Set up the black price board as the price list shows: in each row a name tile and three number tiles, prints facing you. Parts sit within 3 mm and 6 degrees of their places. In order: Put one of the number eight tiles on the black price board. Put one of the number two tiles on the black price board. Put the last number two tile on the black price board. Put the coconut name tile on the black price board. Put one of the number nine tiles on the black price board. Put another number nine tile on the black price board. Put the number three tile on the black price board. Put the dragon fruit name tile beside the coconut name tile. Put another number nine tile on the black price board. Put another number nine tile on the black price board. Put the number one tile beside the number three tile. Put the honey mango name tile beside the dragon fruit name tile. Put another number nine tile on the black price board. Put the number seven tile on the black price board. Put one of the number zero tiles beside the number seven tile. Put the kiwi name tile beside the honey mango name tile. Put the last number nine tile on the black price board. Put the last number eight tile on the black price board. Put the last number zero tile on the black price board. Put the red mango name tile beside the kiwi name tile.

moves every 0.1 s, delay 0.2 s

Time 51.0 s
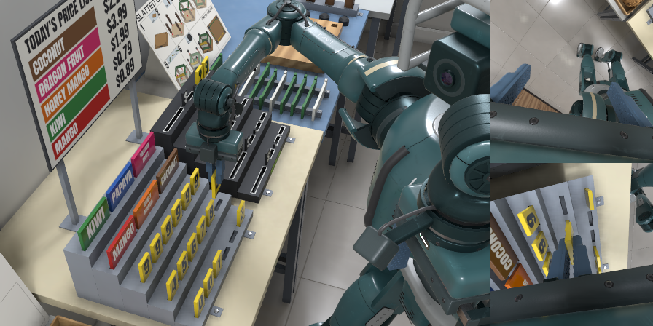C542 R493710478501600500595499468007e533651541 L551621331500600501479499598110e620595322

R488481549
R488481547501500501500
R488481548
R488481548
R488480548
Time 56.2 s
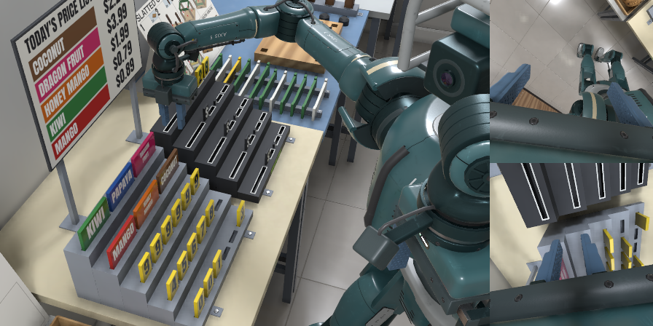C542 R468700506501600500595499468028e534650541 L551621331500600501479499598110e619595322

R497526473e486500488
R499526486
R500522496
R500513500
hold
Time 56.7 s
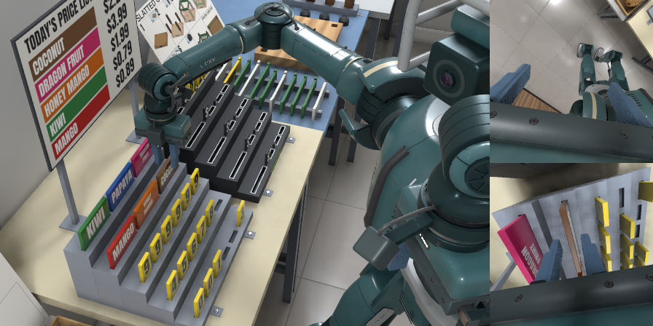C542 R466712488501600500595499468028e524650534 L551621331500600501479499598110e619596322

hold
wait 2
R500500501500500500472
hold
R500500500
hold
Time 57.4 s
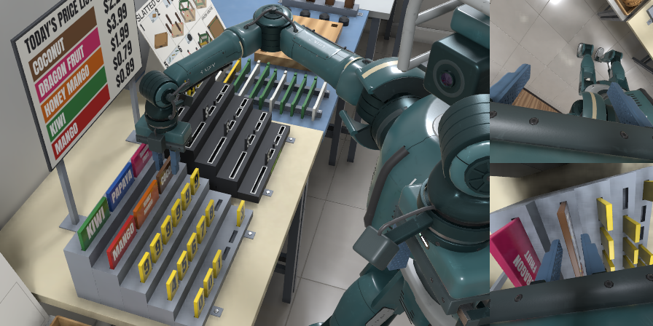C542 R466715488501600500595499468028e524651534 L551621331500600501479499598110e619596322

hold
hold
R500498500
R500488500
R499477503
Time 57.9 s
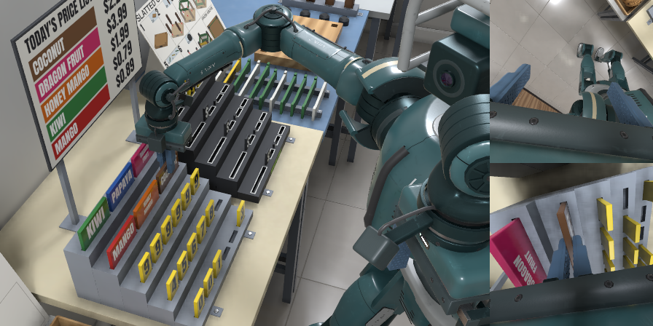C542 R466715488501600500595499468007e524651534 L551621331500600501479499598110e619596322

R499471517
R500471532
R500476544
R500483550
R500487553501500500500
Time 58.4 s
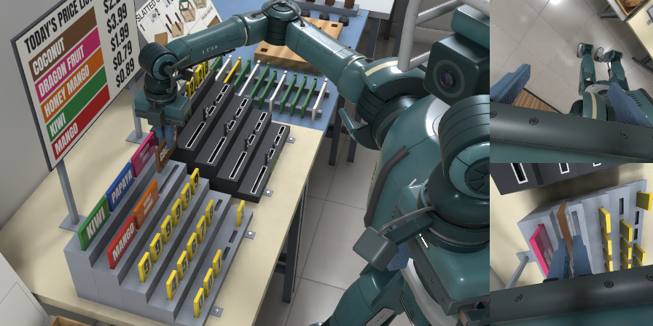C542 R465702497501600499595499468007e528649537 L551621331500600501479499598110e619596322

R500489553
R500493549
R500498545
R500507530
R500514514
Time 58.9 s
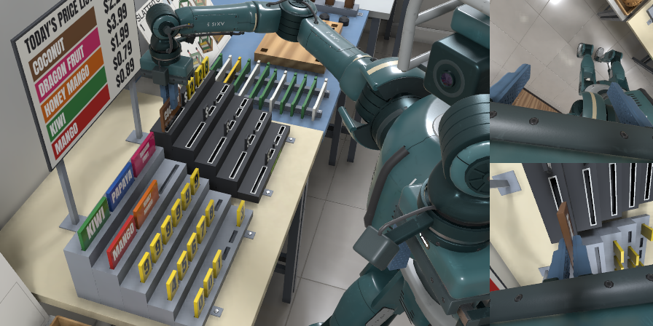C542 R466696525500600499595499468007e537651543 L551621331500600501479499598110e619596322

R500511505
hold
hold
hold
R500502500
R500505500499500500500
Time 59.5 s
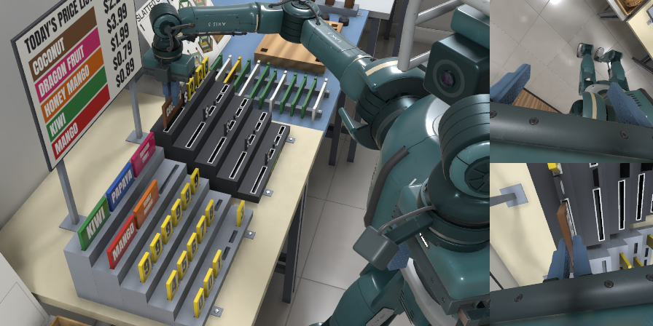C542 R466700531501600500595499468007e539652544 L551621331500600501479499598110e619596322

R501508500
R500510500
R500512500
R500511500e501499500
R500507500e500498500
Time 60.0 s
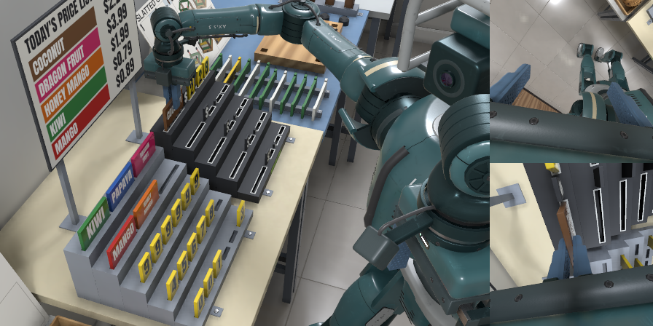C542 R466704531501600499595499468007e539653545 L551621331500600501479499598110e619596322

R500502499
hold
hold
R500500500500500500521
hold
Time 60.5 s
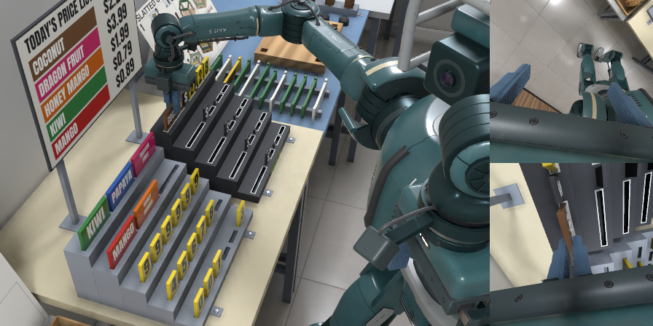C542 R466707531500600499595499468007e539653545 L551621331500600501479499598110e619596322

R500499500
R500496500
R500489500
R500482499
R502476494
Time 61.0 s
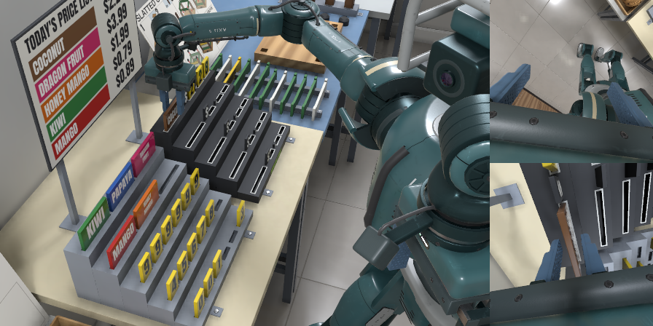C542 R466706531500600499595499468028e539653545 L551621331500600501479499598110e619596322

R504475486
R508488474
R512503463
R515515459
R515520457
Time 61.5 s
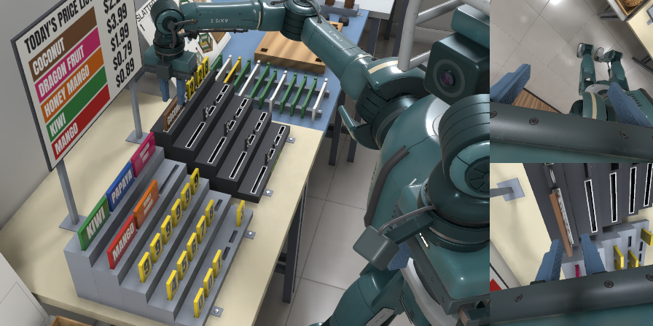C542 R468696525500600499595500468028e539651545 L551621331500600501479499598110e619596322

R514522458
R514523459e493500496
R514525460e490498494
R513525462
R511527470
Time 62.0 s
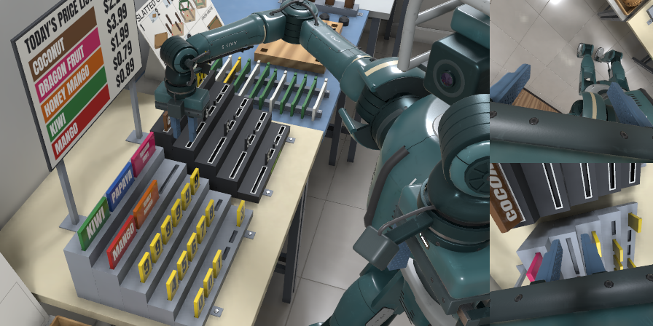C542 R476706502500600500595500468028e538652544 L551621331500600501479499598110e619596322

R508528479
R504525489
R501520496
R500511500
hold
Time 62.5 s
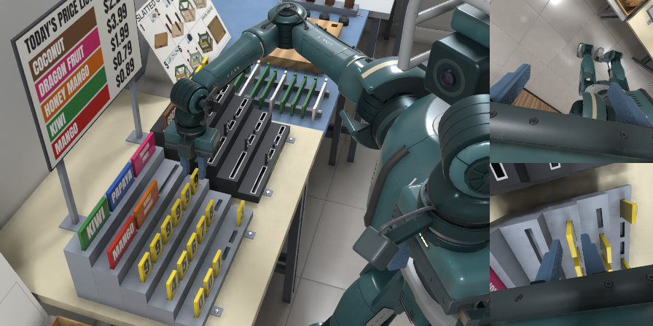C542 R480721488500600500595500468028e532654540 L551621331500600501479499598110e620595322

hold
hold
R499500500500500500472
hold
R500500500
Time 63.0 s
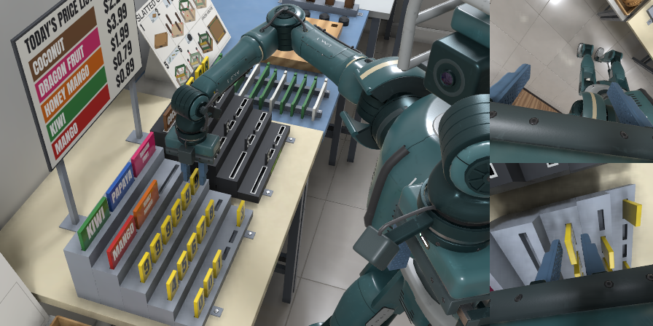C542 R480724488500600500595500468027e532655540 L551621331500600501479499598110e620595322

hold
hold
hold
R500498500
R500489500
R500478503
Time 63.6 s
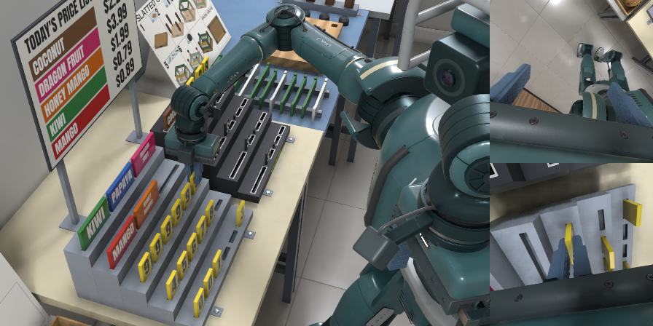C542 R480724488500600500595500468007e532655540 L551621331500600501479499598110e620595322

R502472514
R505471527
R507477539
R508483547
R508487550
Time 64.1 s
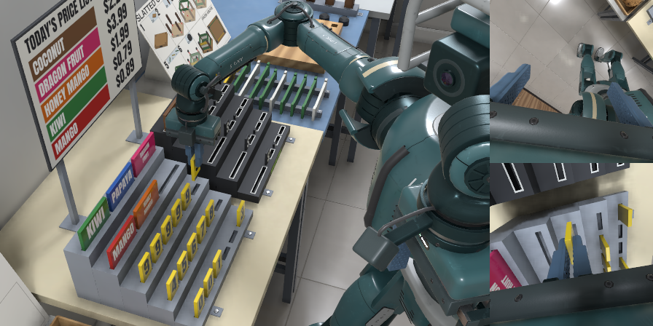C542 R481712494500600500595500468007e537653544 L551621331500600501479499598110e620595322

R508489550
R508490550
R508490550
R508490551
R508490550e518507503
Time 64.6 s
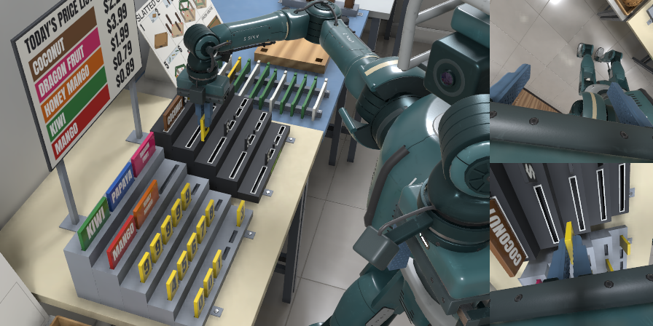C542 R486705520500600499595499468007e554657551 L551621331500600501479499598110e620595322

R508489551e515507502
R508490550e511506501
R508490550e508504501
R508491549e504503500
R509496550
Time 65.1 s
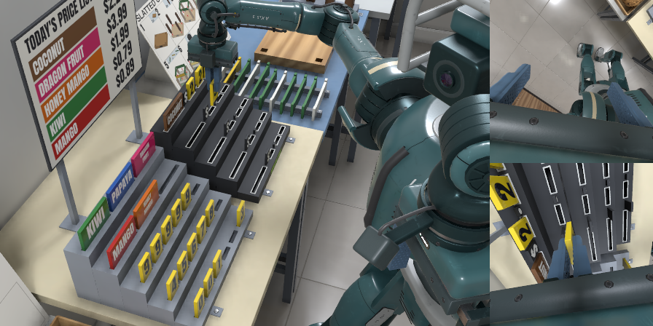C542 R491699548500600499595499468007e564660553 L551621331500600501479499598110e619596322

R508504548
R506516538
R504525525
R502527513
R500521504
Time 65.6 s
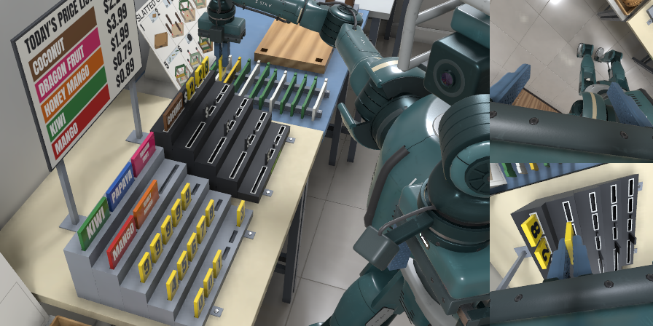C542 R495700573500600498595499468007e565661553 L551621331500600501479499598110e620596322

R500512500
R500504499
hold
hold
R500502500
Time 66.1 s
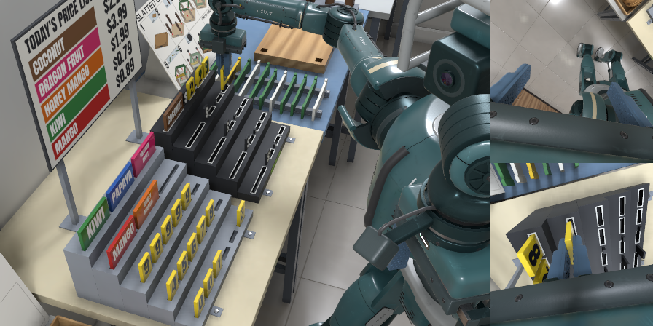C542 R496709576500600499595500468007e567661553 L551621331500600501479499598110e620596322

R501504500
R501508500
R501511500
R500512500
R500512500
R500507500
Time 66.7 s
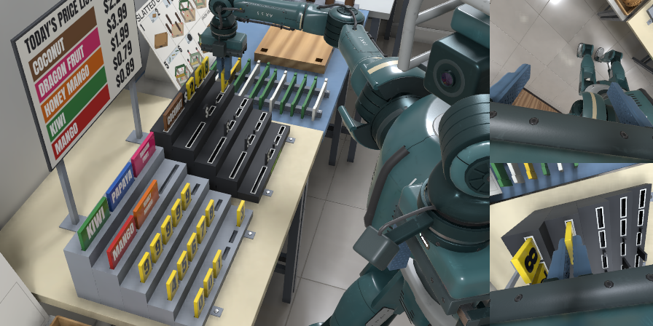C542 R496712576500600499595500468007e567661553 L551621331500600501479499598110e619596322

hold
R500501500500499500500
hold
hold
R500501500500500500521
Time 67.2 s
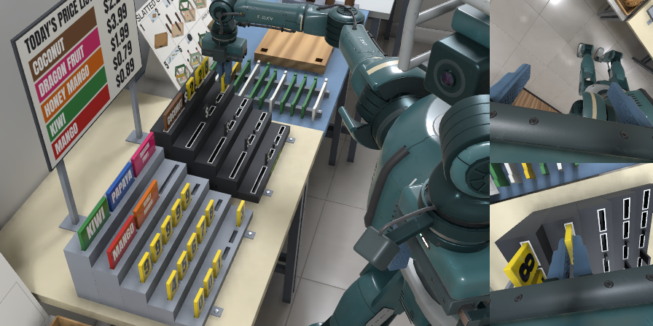C542 R496715576500600499595500468007e567661554 L551621331500600501479499598110e620596322

R500500500
R500499500
R500496500
R500488500
R499480498
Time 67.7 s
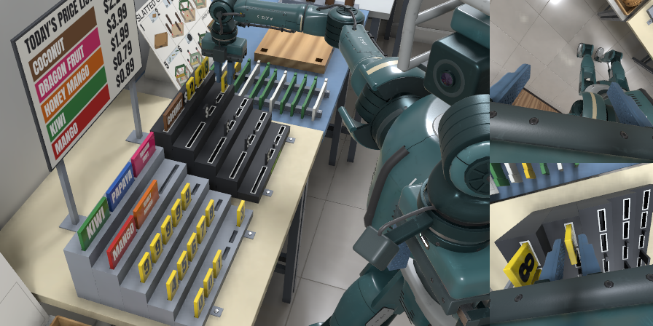C542 R496715576500600499595500468025e567661554 L551621331500600501479499598110e620596322

R497474489
R495473478
R493483464
R491496453e497502499
R490503449e495502499
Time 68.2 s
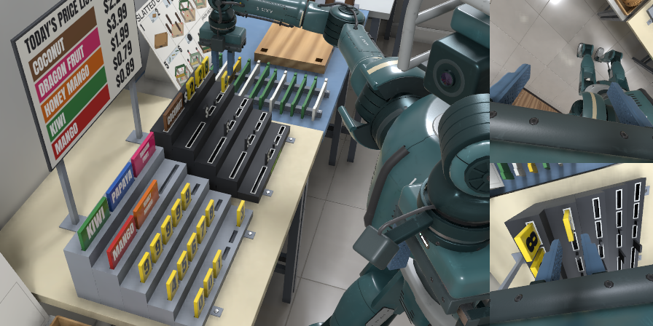C542 R495704572500600499595500468028e567661553 L551621331500600501479499598110e619596322

R490505448
R491506447
R491505448
R490505448
R490505448
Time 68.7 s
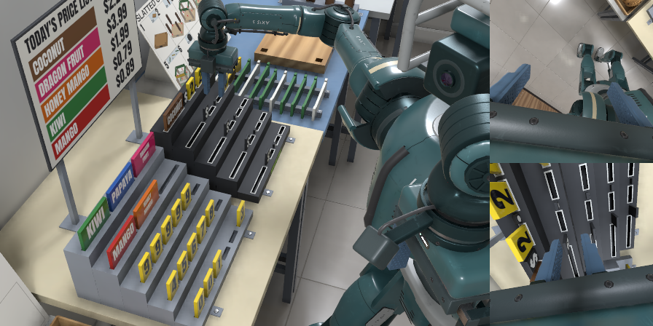C542 R490705544500600500595500468028e563660553 L551621331500600501479499598110e619596322

R490505448
R490505448
R490505448
R490505448e468487485
R491505448e466486483
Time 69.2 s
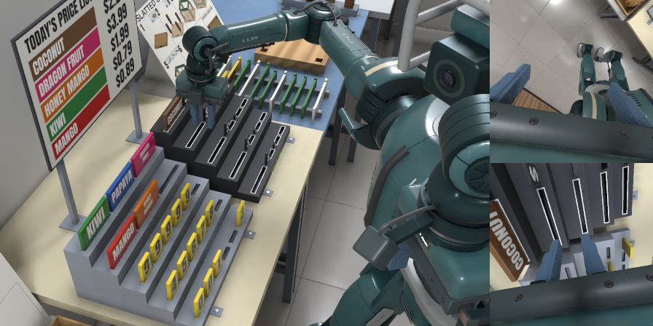C542 R484708516501600500595500468028e551656550 L551621331500600501479499598110e619596322

R490504449e466490481
R491508449e465495478
R491513452e466494475
R492520462e472500478
R495524474e480504483
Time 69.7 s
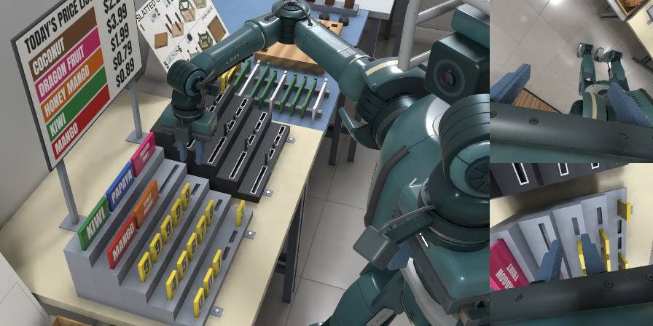C542 R479711488500600500595500468028e532651540 L551621331500600501479499598110e620595322

R498525487
R499522497
R500513501
R500504501500500500500
R500500500
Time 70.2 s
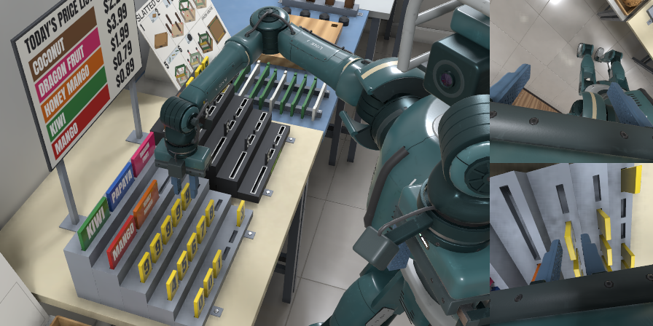C542 R476723476500600500595500468028e522652532 L551621331500600501479499598110e619596322

hold
R500500500500500500472
hold
hold
hold
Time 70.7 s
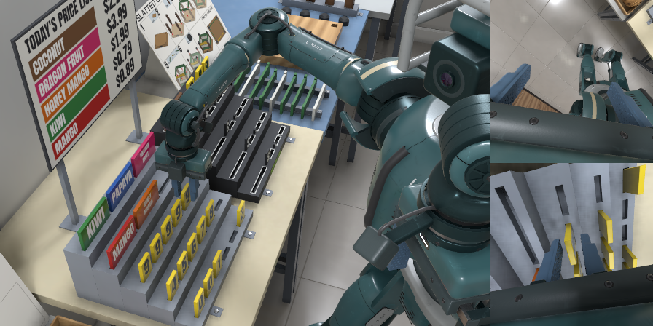C542 R476724476501600500595500468023e522653532 L551621331500600501479499598110e619596322

hold
hold
R500498500
R500488500
R501477503
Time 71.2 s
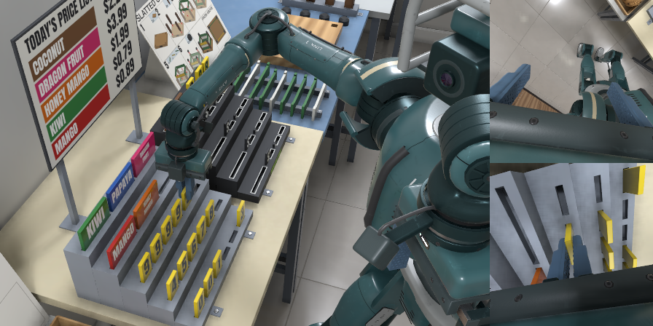C542 R476724476501600500595500468007e522653532 L551621331500600501479499598110e619596322

R503472515
R505472528
R507477540
R508482547
R508487550
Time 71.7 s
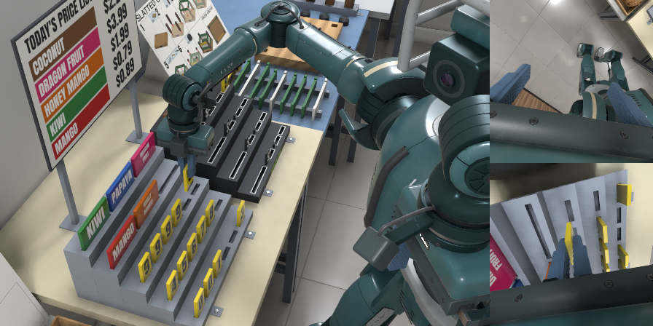C542 R478711484500600500595500468007e528651537 L551621331500600501479499598110e619596322

R508489552
R509490552
R509490550
R508490551
R508490551
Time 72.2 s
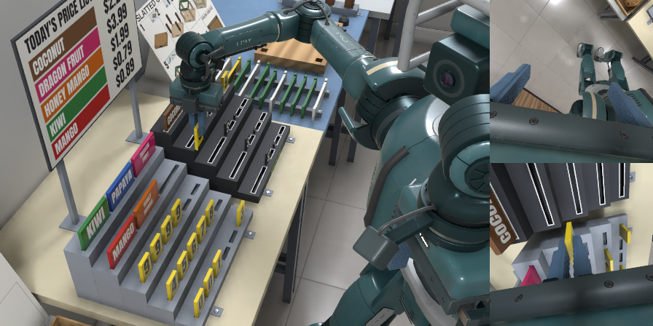C542 R483704512500600500595499468007e546654548 L551621331500600501479499598110e619596322

R509490552
R509490551
R508490550
R508491551
R509496551e510506502
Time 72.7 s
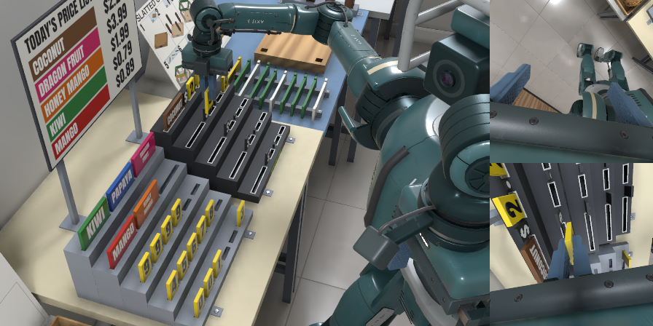C542 R488699540500600499595499468007e559658552 L551621331500600501479499598110e619596322

R509503550e508507501 Le499501501
R507515539
R504524525
R502527513
R501522504
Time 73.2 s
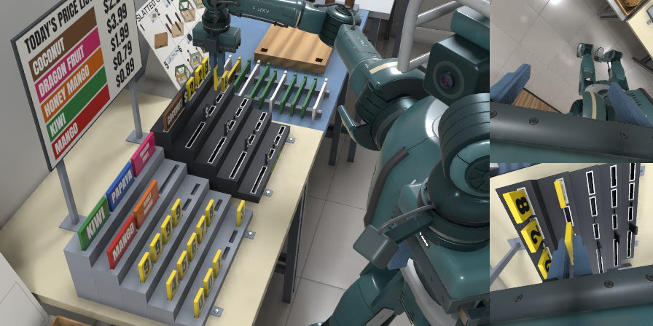C542 R492702564500600499595499468007e564661553 L551621331500600501479499598110e619596322

R500513500
hold
hold
hold
R500501500
R500504500500501500500
